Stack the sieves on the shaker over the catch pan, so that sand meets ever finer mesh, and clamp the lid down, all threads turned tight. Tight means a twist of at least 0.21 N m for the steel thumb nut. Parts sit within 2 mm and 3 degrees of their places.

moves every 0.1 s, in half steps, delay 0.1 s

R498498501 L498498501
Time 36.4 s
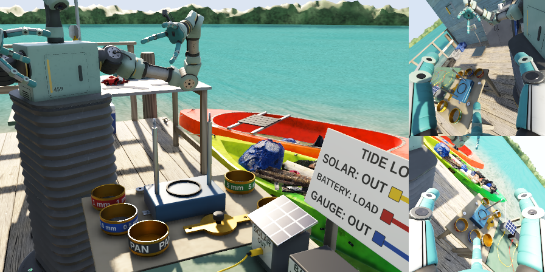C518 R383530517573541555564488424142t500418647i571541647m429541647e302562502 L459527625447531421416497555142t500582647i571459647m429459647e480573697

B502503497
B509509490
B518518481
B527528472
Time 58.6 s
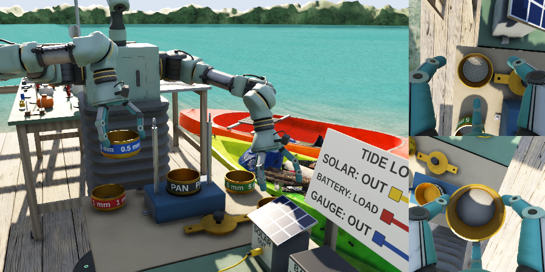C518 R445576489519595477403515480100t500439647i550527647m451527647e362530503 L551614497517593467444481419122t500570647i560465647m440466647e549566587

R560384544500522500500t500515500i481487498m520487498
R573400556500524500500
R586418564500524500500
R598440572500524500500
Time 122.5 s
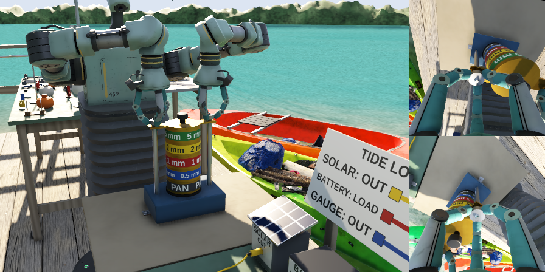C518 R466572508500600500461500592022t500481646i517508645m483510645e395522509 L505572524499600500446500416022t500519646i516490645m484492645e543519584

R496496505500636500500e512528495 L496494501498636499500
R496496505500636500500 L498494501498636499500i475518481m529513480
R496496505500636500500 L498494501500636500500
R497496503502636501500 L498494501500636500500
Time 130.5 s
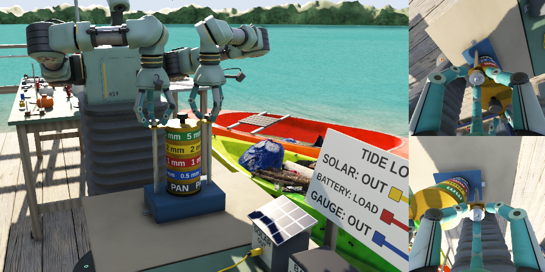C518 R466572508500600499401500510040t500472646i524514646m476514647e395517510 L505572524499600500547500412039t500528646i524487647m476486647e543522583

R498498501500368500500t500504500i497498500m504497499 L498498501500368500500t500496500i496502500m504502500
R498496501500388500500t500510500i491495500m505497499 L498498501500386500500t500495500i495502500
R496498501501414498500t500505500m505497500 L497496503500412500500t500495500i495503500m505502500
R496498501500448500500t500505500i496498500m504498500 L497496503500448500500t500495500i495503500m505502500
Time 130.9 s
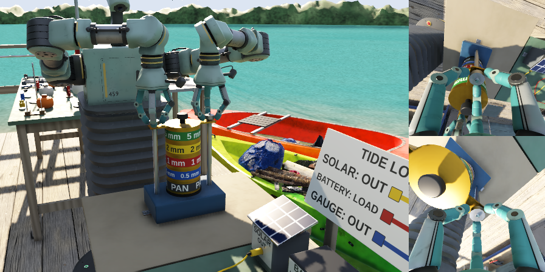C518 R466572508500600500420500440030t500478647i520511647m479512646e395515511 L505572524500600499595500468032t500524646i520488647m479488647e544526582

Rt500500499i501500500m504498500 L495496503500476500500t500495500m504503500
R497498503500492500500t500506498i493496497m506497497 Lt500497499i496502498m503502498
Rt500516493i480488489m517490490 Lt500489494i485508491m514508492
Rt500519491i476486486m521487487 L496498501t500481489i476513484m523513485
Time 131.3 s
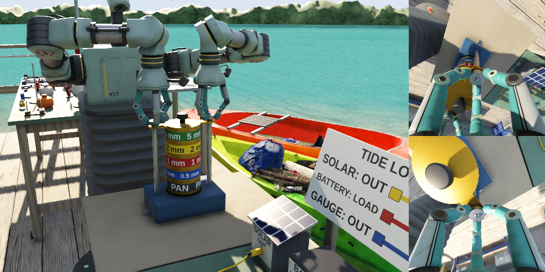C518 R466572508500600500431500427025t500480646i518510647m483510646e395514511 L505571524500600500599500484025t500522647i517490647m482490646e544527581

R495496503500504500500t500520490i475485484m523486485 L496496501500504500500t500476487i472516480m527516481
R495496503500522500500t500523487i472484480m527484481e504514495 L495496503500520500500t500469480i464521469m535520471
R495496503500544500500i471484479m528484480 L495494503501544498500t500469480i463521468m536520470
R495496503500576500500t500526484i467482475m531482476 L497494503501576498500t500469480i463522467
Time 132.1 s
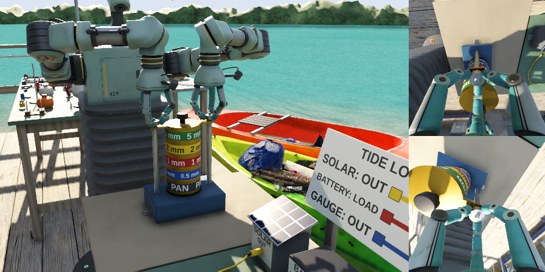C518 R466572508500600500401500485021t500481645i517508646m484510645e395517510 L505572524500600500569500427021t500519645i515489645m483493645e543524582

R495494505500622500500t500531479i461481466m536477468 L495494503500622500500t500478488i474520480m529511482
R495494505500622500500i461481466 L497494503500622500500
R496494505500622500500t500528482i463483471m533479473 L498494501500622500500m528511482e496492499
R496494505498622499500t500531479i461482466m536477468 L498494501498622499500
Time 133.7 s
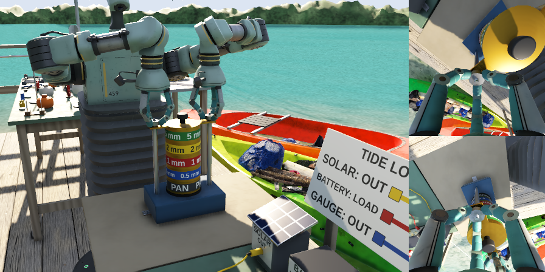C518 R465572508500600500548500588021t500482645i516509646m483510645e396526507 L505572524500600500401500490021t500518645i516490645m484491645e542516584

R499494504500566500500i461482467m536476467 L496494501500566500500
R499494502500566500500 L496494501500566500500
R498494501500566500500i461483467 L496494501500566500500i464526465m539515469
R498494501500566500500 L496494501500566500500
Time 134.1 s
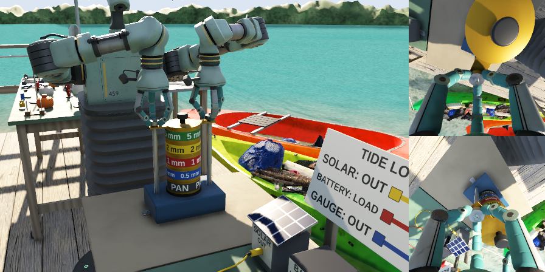C518 R465572508499600500578500563021t500482645i516507645m484510645e397528507 L505572524500600501404500529021t500518645i515489645m483492645e541515584

R498494501501564498500 L496494501500564500500
R498494501501552498500i459486467m534473467 L496494501500552500500
R498494501500538500500 L496494501500538500500i466529465m540512469
R498494501500528500500 L496494501500528500500
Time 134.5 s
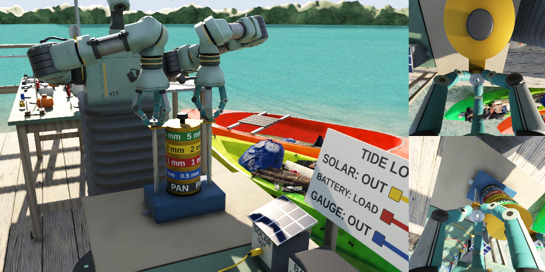C518 R465572508500600500595500532021t500482645i517505645m486513645e397530507 L505572524500600500420500560021t500518645i514487645m482494645e541514585

R498494501500524500500i458489467m532470466e508512500 L496494501500524500500i467531465m542510470
R498494501500522500500 L496494501500522500500
R498498501500498500500i457491467m532468466e504500501 L498498501500498500500i467532464m542509469
hold
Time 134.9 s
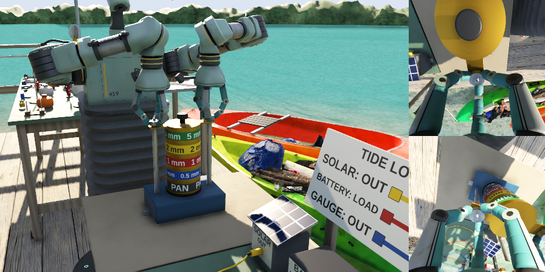C518 R465572508499600501598501519021t500482645i518504645m486513645e398531507 L505572524500600501429499570021t500518645i514487645m482494645e541513585

Li468532464m542508470
Ri457491468m531468468 Li468532466m542508470
hold
Rt500523486i464490475m528475475 L496496501t500477487i471525474m535509477
R496496501t500508496i487497494m510491494 Lt500492496i490510494m512503495
R496494501t500499500i501500500m499500500 L496494501t500501500i501500500m499500500
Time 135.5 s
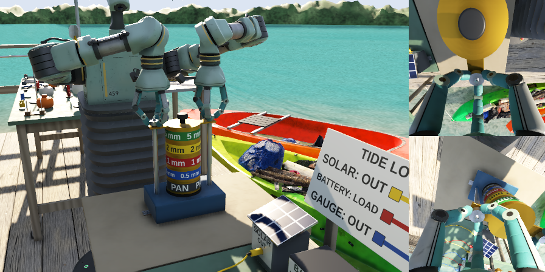C518 R465572508499600500597501525021t500482645i517505645m485513645e397530507 L505572524500600500425499566021t500518645i515488645m483494645e541513585

R496494501t500498500i501501500m498501500 Lt500502500i502499500m499499500
R496490501t500497500i502502500m497501500 L495488503t500503500i503499500m498498500
R496468501t500497500i502502500m497501500 L497466503t500503500i503499500m498497500
R491440502498498499500t500487501i511510500m488504501 L501440504498498499500t500513500i512495500m490491500
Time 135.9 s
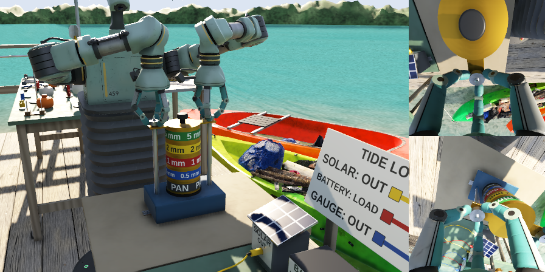C518 R465572508499600500597500524027t500479645i520506646m483515646e397530507 L505572524500600501425499566027t500521645i517486646m479493646e541513585

R472416502491492495500t500487501i513512500 L518416518490492497500t500512501i512496501m490490501
R448408500484486491500i509509500m491502500 L536408535483486493500t500509501i510497501m492493501
R420422498477482487500t500496500i503504500m495501500 L557422554476480491500
R401444497471478485500 L569444563470476487500t500502501m499499500
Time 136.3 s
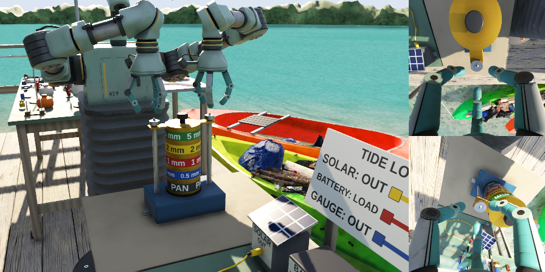C518 R462560508502600496596499528052t500466646i531517646m472518646e393521508 L508560526501600496423503564051t500534646i528483647m470484646e541507590

R393464495469476483500t500499500 L575464565469476485500
R396472491469474483500 L574472563469476485500i501500500m500499500
R415478492475478485500 L560478551475480487500
R435484494482484489500 L545482538480484488500
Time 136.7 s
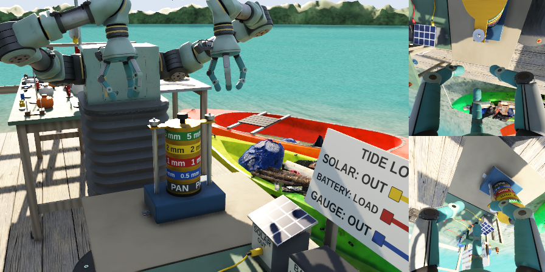C518 R445552506514597479591496541055t500465646i531518646m470518646e372518506 L521552537511597479416521550054t500536647i530482647m469483646e549506609

R463490498 L525490522
hold
hold
hold
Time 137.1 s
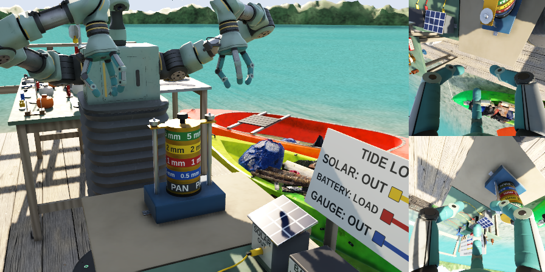C518 R437550505520594473588495548055t500465646i531518646m470518646e361519506 L527550541518594471414529542055t500536647i530482647m470482646e552508618

L497496503
hold
hold
hold
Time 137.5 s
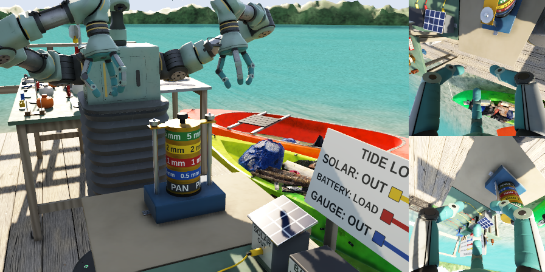C518 R437550505520594473588495548055t500465646i531518646m470518646e361519506 L528550541518594471414529542055t500536647i530482647m470482646e552508618

hold
R498498501
hold
hold
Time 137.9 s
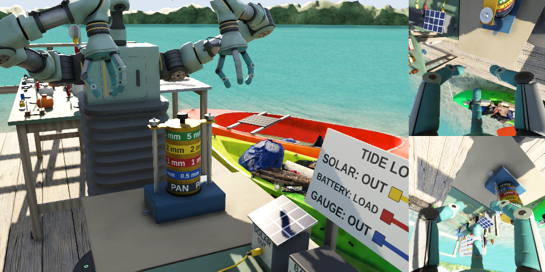C518 R437550505520594473588495548055t500465646i531518646m470518646e361519506 L528550542518594471414529542055t500536647i530482647m470482646e552508618

hold
hold
hold
hold
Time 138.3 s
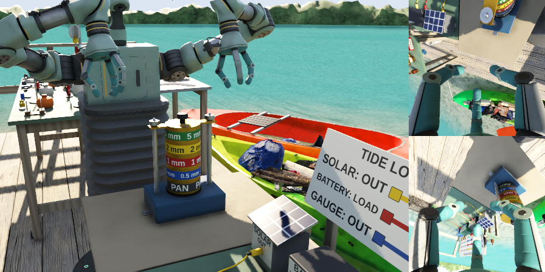C518 R437550505520594473588495548055t500465646i531518646m470518646e361519506 L528550542518594471414529542055t500536647i530482647m470482646e552508618

done
